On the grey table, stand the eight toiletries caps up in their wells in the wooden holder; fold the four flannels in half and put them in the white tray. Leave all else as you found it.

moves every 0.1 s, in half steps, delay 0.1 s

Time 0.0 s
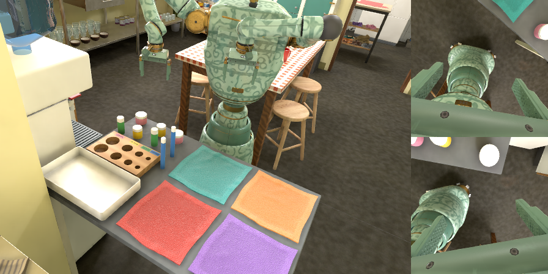C536 R460650572500600501401500513110e439549622 L551631540500600500401500513110e621564526

hold
B501500499
B503502497
R500500500 L500500500 B506504494
B510505492
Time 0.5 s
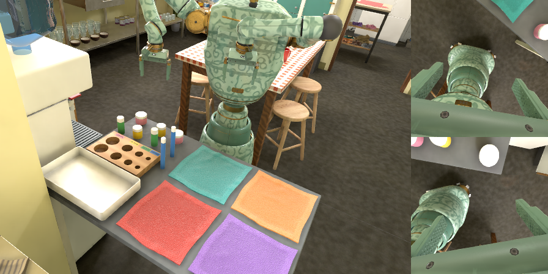C536 R460650572500600501401500513110e439549622 L551631540500600500401500513110e621564526

B513506489
B515508486
B518509484
B521511481
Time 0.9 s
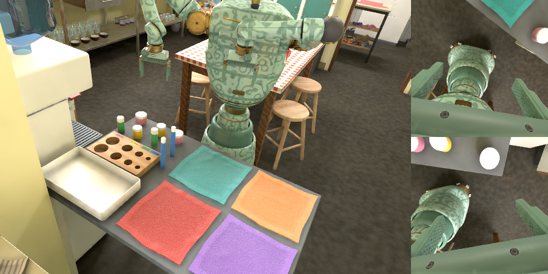C536 R460651569500600501401500517110e441549621 L550631534501600500402500517110e619564518

B523512479
B525513478
B527513476
B529514474
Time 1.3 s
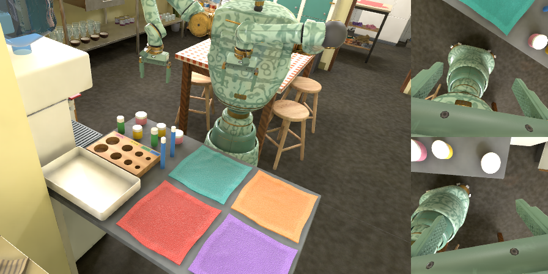C536 R461651565500600501403500523110e445549618 L548631524501600500403500524110e617564505

B529514474
B530515473
B530516473
B531516473
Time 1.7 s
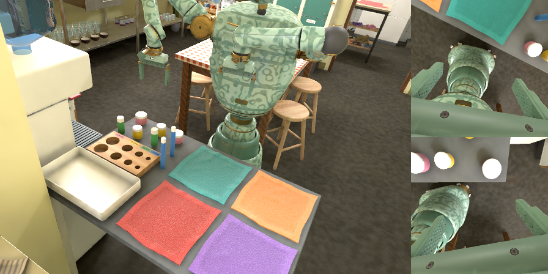C536 R461651561500600501405500530110e449549614 L545631514501600500405500530110e611564488

B531515473
B530515473
B529515473
B527514475
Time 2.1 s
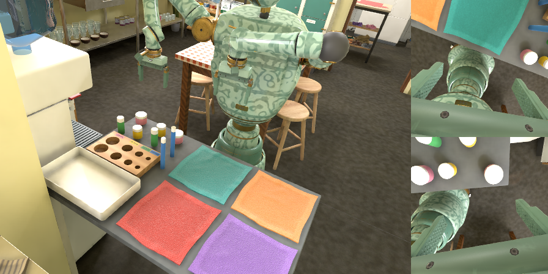C536 R460651555500600501408500539110e453549609 L539631500501600500408500539110e604564470

B526513477
B524512479
B523511480
B520510482
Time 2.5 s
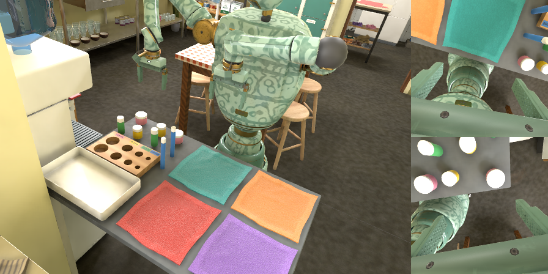C536 R460651551500600501410500544110e456549605 L536631492501600500410500545110e597564456

B517509484
B514507487
B512506490
B508505493
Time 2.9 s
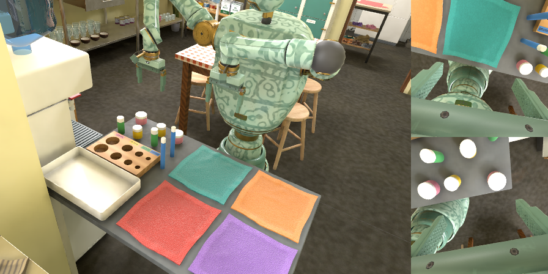C536 R459650548500600501413500549110e458549603 L532631484501600500413500549110e592564446

B505503495
hold
hold
hold
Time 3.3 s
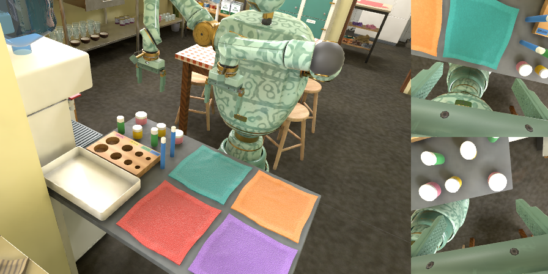C536 R459651547500600501413500550110e459549602 L531631483501600500414500550110e590564443

hold
hold
R497506503
R491514505500500500494
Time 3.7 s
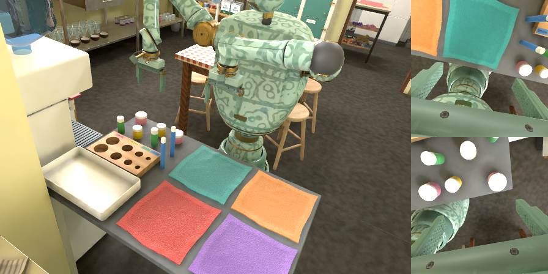C536 R459651547500600501413500550110e459549602 L531631483501600500414500550110e590564443

R488524507
R482532509500500500493
R479540512
R473546514498500501494
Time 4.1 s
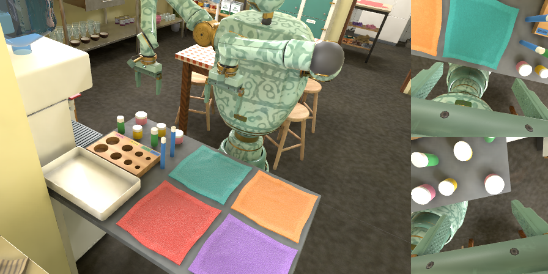C536 R455657549501600501413500550097e456552601 L531631483501600500414500550110e590564443

R473548514
R473548514499500503493
R475552513
R479554512
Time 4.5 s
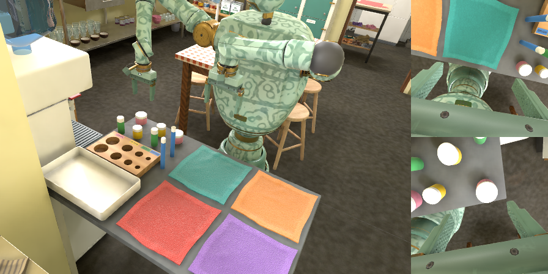C536 R450667551500600500413500550084e452560602 L531631483500600500414500550110e590564443

R484554510
R490554508
R493548505
R496542501
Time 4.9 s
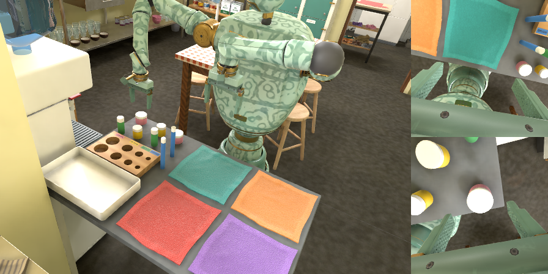C536 R447679553500600500413500550084e447570602 L531631483500600500414500550110e590564443

R500530500
R501520502
R501510502
hold
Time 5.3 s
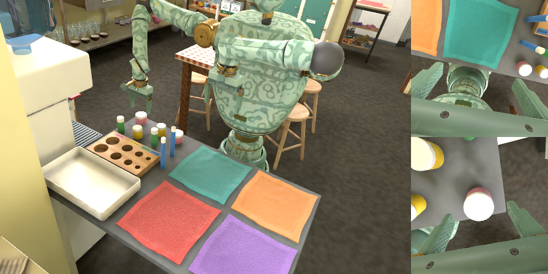C536 R446686553500600500413500550084e446577603 L531631483501600500414500550110e590564443

hold
R500498500
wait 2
R500504500500500500497
R500508500500500500496
R502512499500500500497
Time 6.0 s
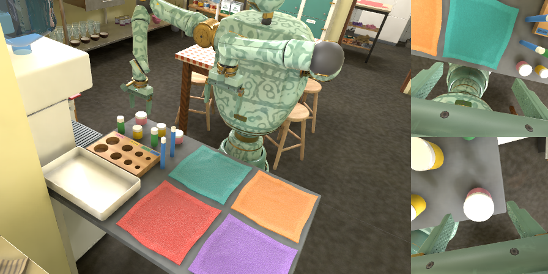C536 R446686553500600500413500550081e445578603 L531631483501600500414500550110e590564443

R503516501500502500496
R503524501500502500496
R503526501500500500496
R502524499500500500496
